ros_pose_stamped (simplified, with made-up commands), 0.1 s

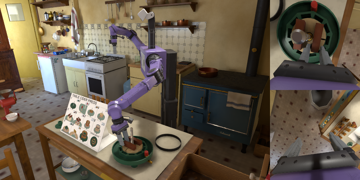R 370 -206 487, 0 0 -100, 0 100 0, 94. L 364 719 107, -20 19 -96, 71 70 -1, 34. Base. Camera 391 1691 794, -10 -93 -35, -99 12 -4
right_pose: {position: {x: 0.3704, y: -0.2065, z: 0.4869}, orientation: {x: -0.001, y: 1.000, z: 0.001, w: 0.001}}
right_gripper: {position: 0.0940}
left_pose: {position: {x: 0.3645, y: 0.7187, z: 0.1065}, orientation: {x: -0.383, y: -0.913, z: -0.048, w: 0.130}}
left_gripper: {position: 0.0337}
base: {forward: 0.0000, left: 0.0000, turn_left: 0.000}

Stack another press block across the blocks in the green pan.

right_pose: {position: {x: 0.3705, y: -0.2064, z: 0.4869}, orientation: {x: -0.001, y: 1.000, z: 0.001, w: 0.001}}
left_pose: {position: {x: 0.3646, y: 0.7188, z: 0.1393}, orientation: {x: -0.383, y: -0.913, z: -0.048, w: 0.130}}
